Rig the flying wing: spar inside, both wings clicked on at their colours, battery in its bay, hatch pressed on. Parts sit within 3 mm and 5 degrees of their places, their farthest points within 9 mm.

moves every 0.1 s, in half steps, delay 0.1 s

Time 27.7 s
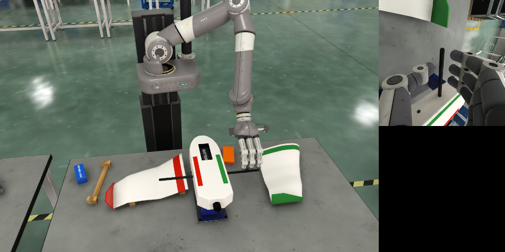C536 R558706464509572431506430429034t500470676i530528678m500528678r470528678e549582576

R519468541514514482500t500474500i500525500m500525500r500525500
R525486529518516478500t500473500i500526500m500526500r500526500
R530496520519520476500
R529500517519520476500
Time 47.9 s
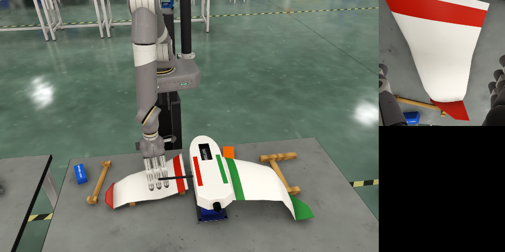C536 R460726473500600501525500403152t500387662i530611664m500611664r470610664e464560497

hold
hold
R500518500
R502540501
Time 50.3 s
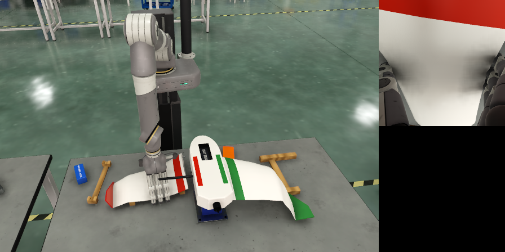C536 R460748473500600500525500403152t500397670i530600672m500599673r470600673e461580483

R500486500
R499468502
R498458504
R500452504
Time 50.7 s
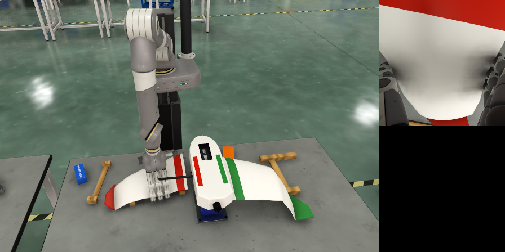C536 R460742473500600500526500403152t500397670i530600672m500599673r470600673e461575486

R498440512
R495428518
R494420524
R492416525
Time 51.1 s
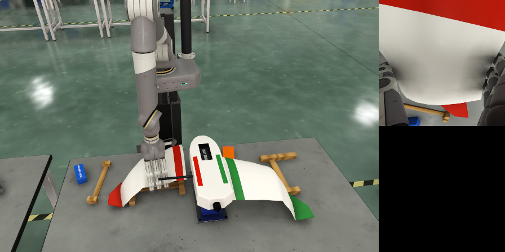C536 R459727477500600499526499403152t500397670i530600672m500599673r470600673e462560497

R487414516e511432574
R478418502e509440570
R461434471501500498500e492464546
R445454442502500496500e477488518
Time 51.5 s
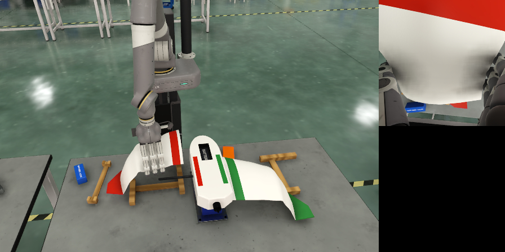C536 R454709477500600499526499403152t500397670i530600672m500599673r470600673e463548511

R436476424
R438492420502502496500
R440502419
R441508418
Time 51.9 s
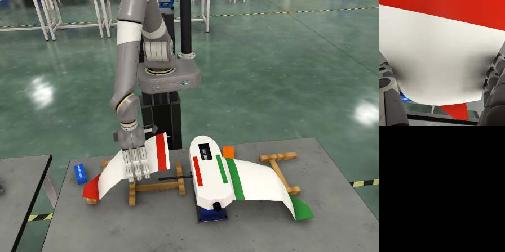C536 R441706459503600501525500403152t500397670i530600672m500599673r470600673e455552507

R445516415499502497500
R451524416
R456530416
R465536416499500497500
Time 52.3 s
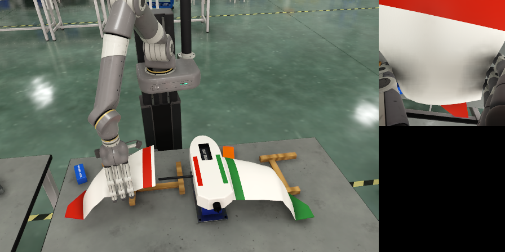C536 R431710443504600501524500403152t500397670i530600672m500599673r470600673e450560499

R489540429
R512542450
R531530475
R536518496
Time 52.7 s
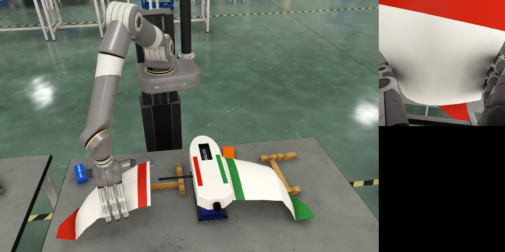C536 R429719429506600502524500403152t500397670i530600672m500599673r470600673e447573488

R523508503
hold
hold
R506494501
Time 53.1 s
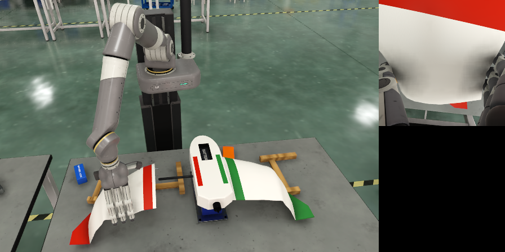C536 R433720429506600501524500403152t500397670i530600672m500599673r470600673e449574487

R512488502
R517490502
R517496502
R517498502
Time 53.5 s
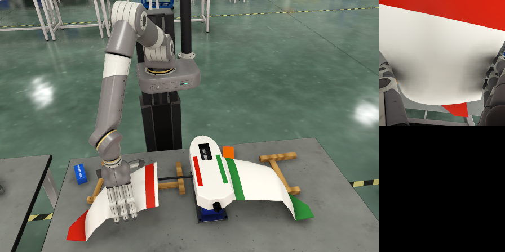C536 R437719430506600501524499403152t500397670i530600672m500599673r470600673e451572488

R514498503
R510500503
hold
hold
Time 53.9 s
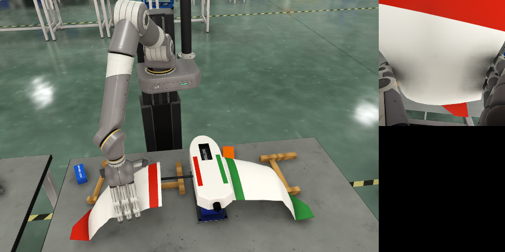C536 R439719430505600501524499403152t500397670i530600672m500599673r470600673e453572488

hold
R502496501499502506500
R506492501500502513500
R510488503500500522500
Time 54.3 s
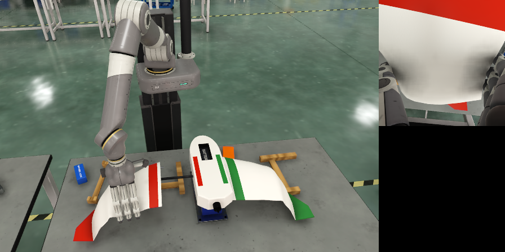C536 R439718430503600500523500403152t500397670i530600672m500599673r470600673e454572488

R513486505498500526500
R530488507498502521500
R545492508500500513500
R556498509499500506500t500517508i500490504m500488505r500490504
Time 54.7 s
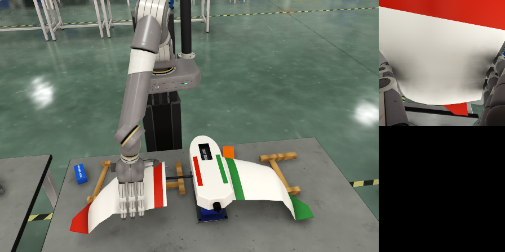C536 R444716432487599499522502403152t500397670i530600672m500599673r470600673e470569490

R561502509
R562502510502502501500
R561500509
R550500508501500494500
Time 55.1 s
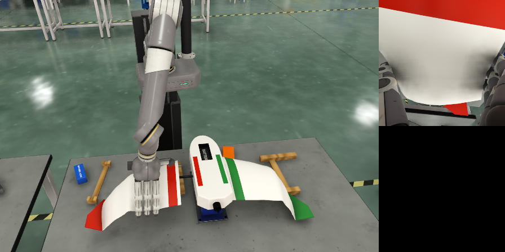C536 R458716433485599500521503402152t500397670i530600672m500599673r470600673e483569492

R535502507500502487500
R518504505502502479500
R505504503504502471500
R501502503502502474500
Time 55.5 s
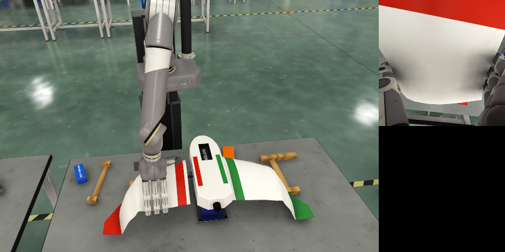C536 R464717434499600502522502402152t500397670i530599672m500599673r470600672e473568491

R499500502500502482500
R501498503499502493500
R504498502499502502500
hold
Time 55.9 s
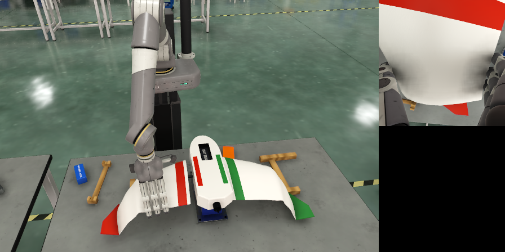C536 R464716434506600501522500402152t500397670i530599673m500599673r470600672e467568491

hold
hold
R510500503
R520500506
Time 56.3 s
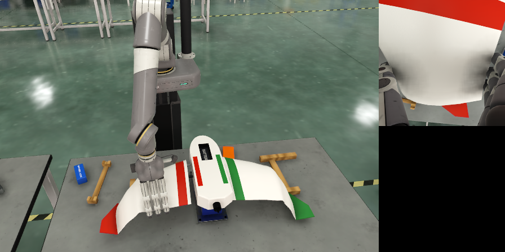C536 R465716434505600501522500402152t500397670i530599673m500599673r470600672e469567491

R524500506
R522500505
R513500505
hold
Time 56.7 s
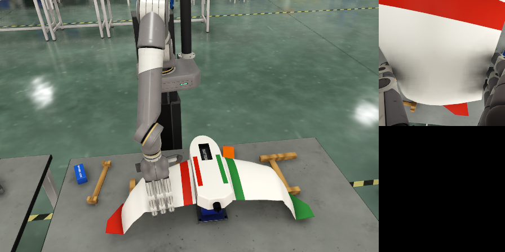C536 R469717434505600501522500402152t500397670i530599673m500599673r470600672e471567491

hold
R509500505500506500500t500522510i500488505m500483507r500485506
R515500506499508497500t500524510
R522500505500510496500m500482507
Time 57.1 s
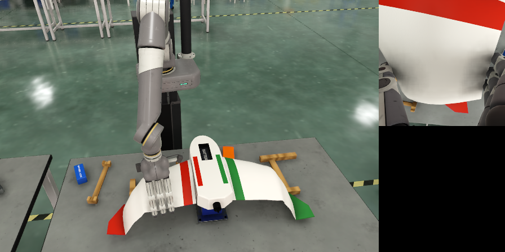C536 R469717434505600501521500402152t500397670i530598673m500599673r470600672e471567491

R524502506502512496500t500524510i500488505r500484507
R530502507502514496500t500527511i500489505m500484506r500485506
R529502508502516496500
R529502508502512496500
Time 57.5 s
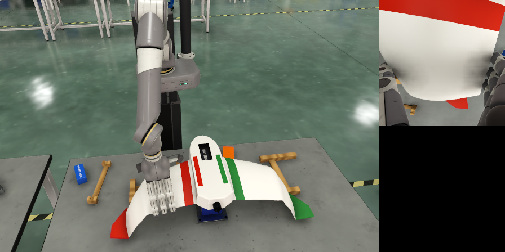C536 R471717434508600501520500402152t500398670i530598673m500600673r470601672e470567491

R526502507501508498500
R519502503501504498500
R511502501501500498500
R508502502
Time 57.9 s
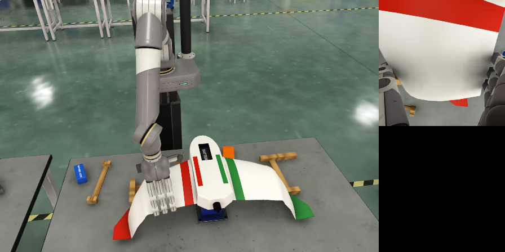C536 R471717434509600502522500402152t500398670i530598673m500600673r470600672e468568491

hold
R508502502
hold
Rt500520509i500491504m500488506r500489505
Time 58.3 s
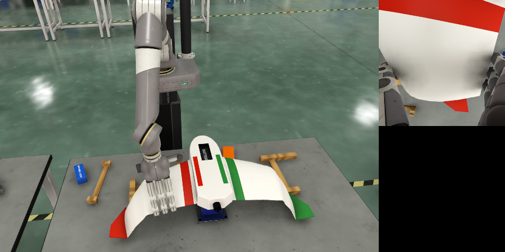C536 R471717434509600502521500402152t500398670i530598673m500600673r470600672e468567491

R504502500t500507503i500497501m500496502r500496502
R499502497502500501500t500499499i500501499m500501499r500501499
R497500496t500498498i500502498m500502498r500502498
R496500495t500497498i500503498m500503498r500503498
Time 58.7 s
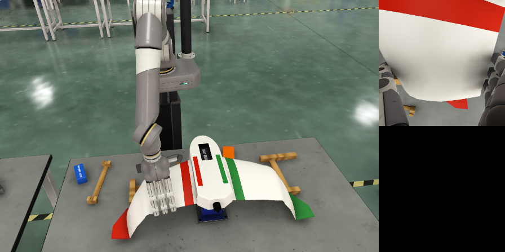C536 R471717434509600502522500402152t500395668i530600672m500601672r470602671e468568491

R493500496500498500500t500496498i500505497m500504497r500504497
R495496497t500488491i500513492m500512491r500512492
R497484501t500487489i500514490m500514490r500513491
R500468500t500491491i500511492
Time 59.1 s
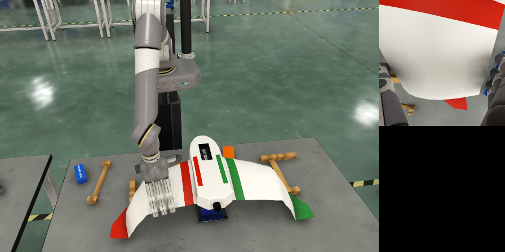C536 R470715434509600502522500403152t500387662i530611665m500611664r470612664e468567491

R500450500t500495495i500506496
R500442500
R500450500
R500464500m500501500
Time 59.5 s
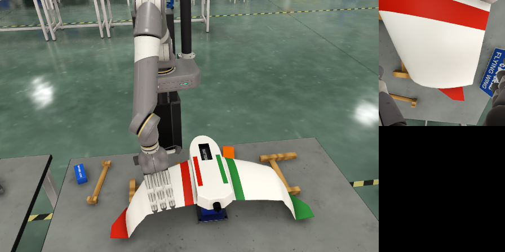C536 R470704434509600502522500403152t500382657i530617661m500616661r470616662e468560497

R500482500
hold
hold
R498500499m500499500
Rt500504503i500501500m500496503r500502499
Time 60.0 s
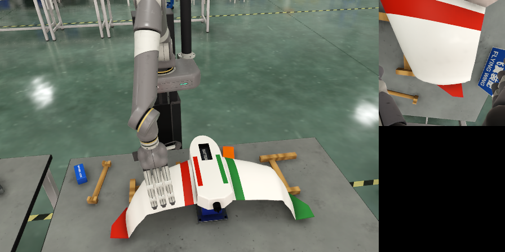C536 R470702434509600502522500403152t500382657i530617661m500617661r470616662e468559498

Rt500511510i500503499m500488509
Rt500520515i500505497m500480513r500505498
Rt500522516i500502500m500478514r500507496
Rt500517511i500505497m500484509r500505497
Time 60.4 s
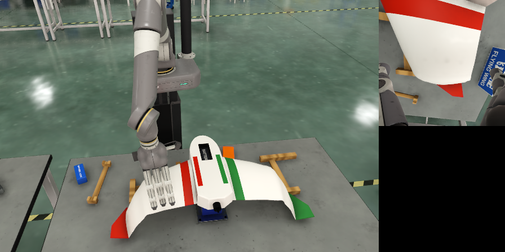C536 R469702434509600502522500403152t500394667i530621659m500603671r470620659e468559498

Rr500503498
hold
hold
R484492510500504500500t500505500m500495500
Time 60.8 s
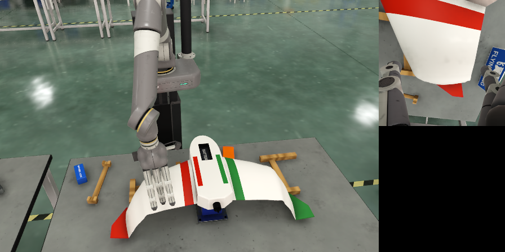C536 R470702434509600502522500403152t500407676i530625657m500591678r470625656e468559498

R463486519499508497500t500512500m500487500
R436486532496516495500t500512500m500488500e467476525
R419492543492526494500t500510500m500489500e457472532
R413498550490532493500t500508500m500489500
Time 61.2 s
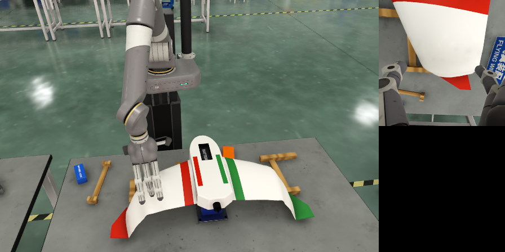C536 R457699440512599497510496401134t500420676i530625657m500577678r470625656e461554504

R410502552492534494500t500507500m500489500
R406506555494534495500t500506500m500489500
R408508556494532495500t500507499m500489500
R408510556493534496500t500507499m500489500
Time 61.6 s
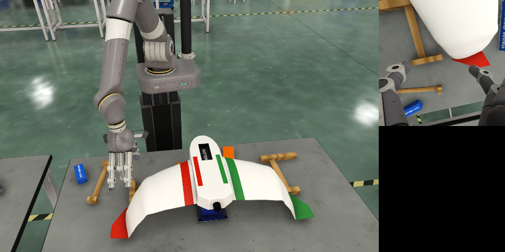C536 R439700450514598489487491401115t500426677i530625657m500565678r470625656e451550509

R411514555495534497500t500508499m500488500
R412518556496534498500t500508500m500488500
R411518555498534499500t500509500m500488500
R412520556498534499500t500509500m500488500
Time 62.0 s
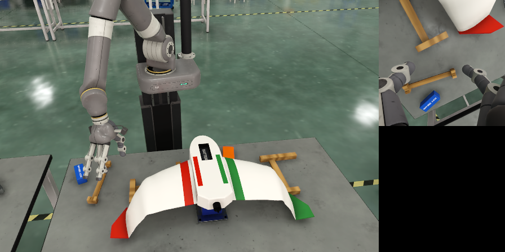C536 R416704464512597481458488410089t500436676i530625657m500549678r470625656e434549517

R413522554498534499500t500510500m500495500
R412526556499534497500t500510500m500495500
R412528556498534495500t500510500
R415530555498534490500t500511500
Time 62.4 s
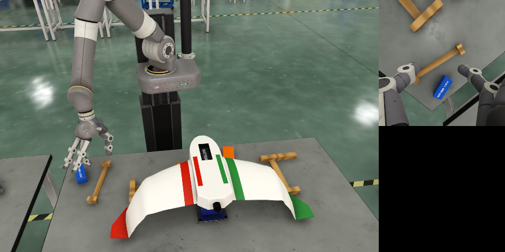C536 R397709476509597477435488425071t500447676i530625657m500542678r470625656e420553522

R416532553497534489500t500501500m500498500
R417534551496534487500t500506499i500497503m500487497r500497503
R422538550495532484500t500503500i500499500m500499500r500500501
R425542544494530486500t500505500m500503500
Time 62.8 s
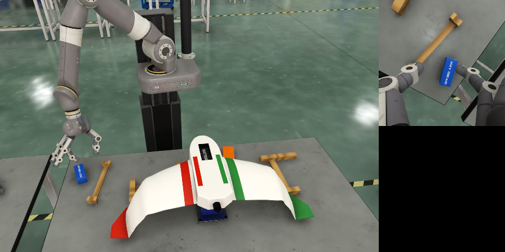C536 R379717488513595471417495444057t500453676i530624658m500534677r470624658e403561529

R432544539494526486500t500504500i500501499
R451540524497518489500i500503497
R470532509498510495500i500503497r500501499
R487518500i500505496
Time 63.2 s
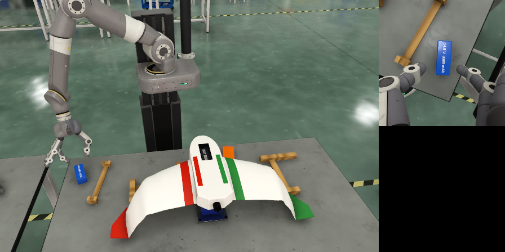C536 R368725493517593467410501456060t500457676i530621660m500540678r470623658e393569533

Rr500502498
Ri500505496
hold
R501502498
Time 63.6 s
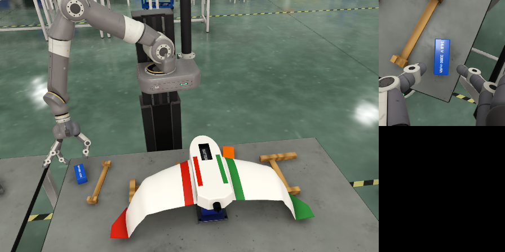C536 R367727493516593467410500457060t500457676i530624657m500540678r470623659e391572533

R503512495
R505526491
R506540485
R508548484
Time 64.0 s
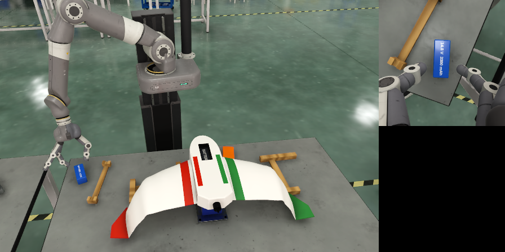C536 R368732491517593467410501457060t500457676i530625657m500540678r470623659e389576531

R508542484
R506532488
R505526491
R504520493
